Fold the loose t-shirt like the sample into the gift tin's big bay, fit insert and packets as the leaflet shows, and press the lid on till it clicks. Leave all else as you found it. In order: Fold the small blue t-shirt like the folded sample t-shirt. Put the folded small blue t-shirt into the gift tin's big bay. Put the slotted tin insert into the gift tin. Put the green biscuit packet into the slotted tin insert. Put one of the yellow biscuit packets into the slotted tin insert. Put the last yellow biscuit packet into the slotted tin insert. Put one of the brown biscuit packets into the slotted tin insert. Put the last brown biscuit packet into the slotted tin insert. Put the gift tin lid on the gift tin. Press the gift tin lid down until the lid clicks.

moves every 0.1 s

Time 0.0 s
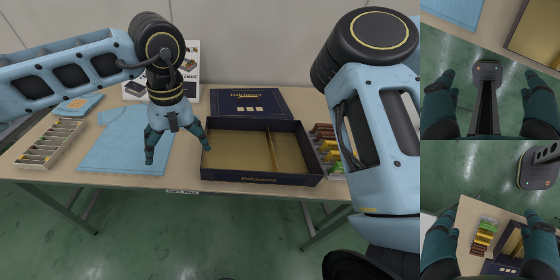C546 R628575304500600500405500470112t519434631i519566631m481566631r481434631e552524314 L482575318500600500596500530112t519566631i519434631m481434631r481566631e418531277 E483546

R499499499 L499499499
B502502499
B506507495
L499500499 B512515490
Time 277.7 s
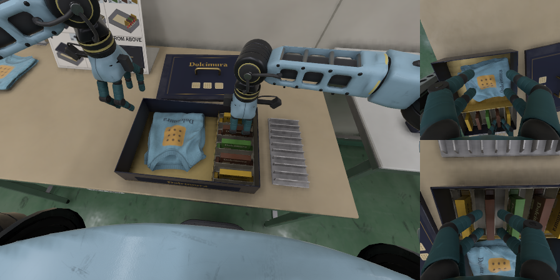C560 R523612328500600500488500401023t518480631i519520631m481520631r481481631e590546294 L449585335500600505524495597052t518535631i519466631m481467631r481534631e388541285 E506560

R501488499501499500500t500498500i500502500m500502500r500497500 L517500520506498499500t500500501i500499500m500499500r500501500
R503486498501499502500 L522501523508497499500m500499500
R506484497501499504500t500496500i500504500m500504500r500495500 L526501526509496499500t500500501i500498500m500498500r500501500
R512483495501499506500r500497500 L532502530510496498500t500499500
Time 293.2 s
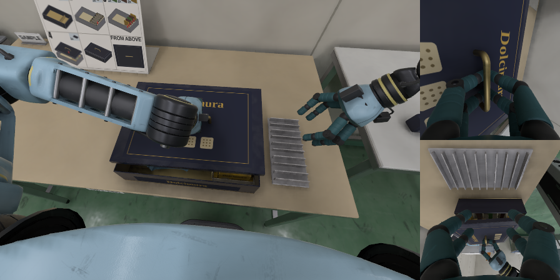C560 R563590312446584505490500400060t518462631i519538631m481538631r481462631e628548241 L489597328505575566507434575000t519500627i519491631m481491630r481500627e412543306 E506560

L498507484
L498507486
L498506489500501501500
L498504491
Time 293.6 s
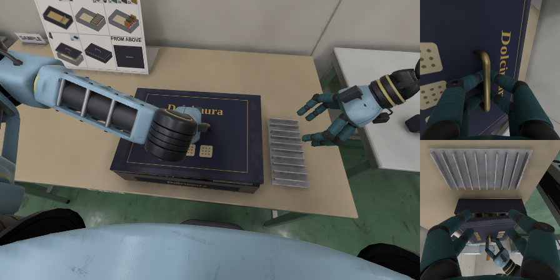C560 R563590312446584505490500400060t518462631i519538631m481538631r481462631e628548241 L489600323505575566508434575000t519500627i519491631m481491630r481500627e413545306 E506560

hold
L499501496500500500500
hold
hold
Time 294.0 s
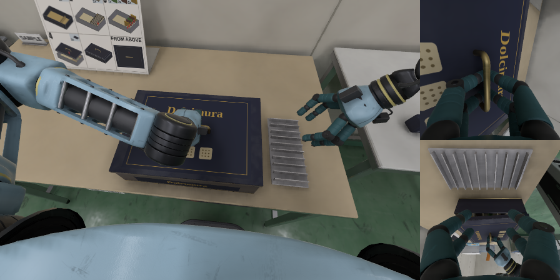C560 R563590312446584505490500400060t518462631i519538631m481538631r481462631e628548241 L488601322505575566508434575000t519500627i519491631m481491630r481500627e413545307 E506560

hold
L499499498
hold
L500499497
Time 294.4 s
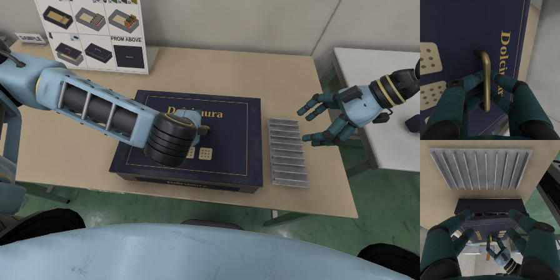C560 R563590312446584505490500400060t518462631i519538631m481538631r481462631e628548241 L488601322505575566508434575000t519500627i519491631m481491630r481500627e414545307 E506560

hold
L500500497500501501500
L499501498
L499502499
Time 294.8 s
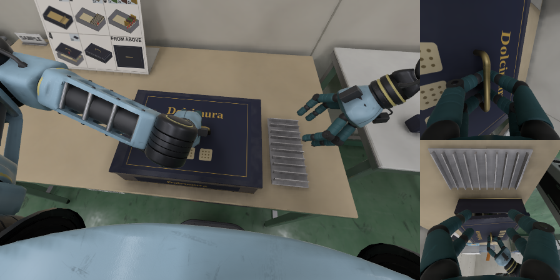C560 R563590312446584505490500400060t518462631i519538631m481538631r481462631e628548241 L489601321505575566509434575000t519500627i519491631m481491630r481500627e414545307 E506560

L499503499
L499504499
L499504499
hold
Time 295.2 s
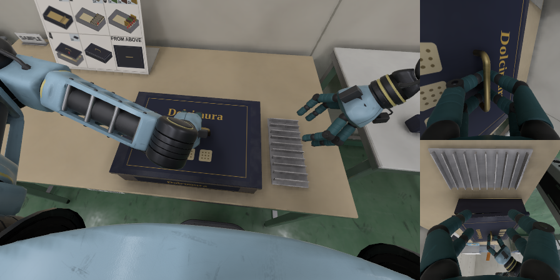C560 R563590312446584505490500400060t518462631i519538631m481538631r481462631e628548241 L489603321505575566509434575000t519500627i519491631m481491630r481500627e414546307 E506560

hold
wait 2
L499500499
L500500500500499500500
hold
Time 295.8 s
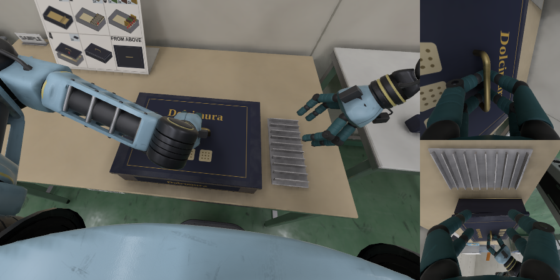C560 R563590312446584505490500400060t518462631i519538631m481538631r481462631e628548241 L489603321505575566509434575000t519500627i519491631m481491630r481500627e414546307 E506560

L500500501499499500500
L499501501498500500500
L499502501498500500500
L499503501498500500500
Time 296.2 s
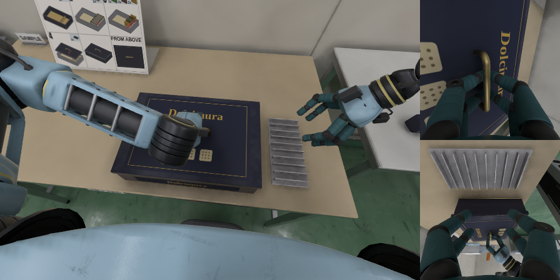C560 R563590312446584505490500400060t518462631i519538631m481538631r481462631e628548241 L489604322504577564509436576000t519500627i519491631m481491630r481500627e414547307 E506560

L499503500497500500500
L499503500497500500500
L499503500497500500500
L499503500
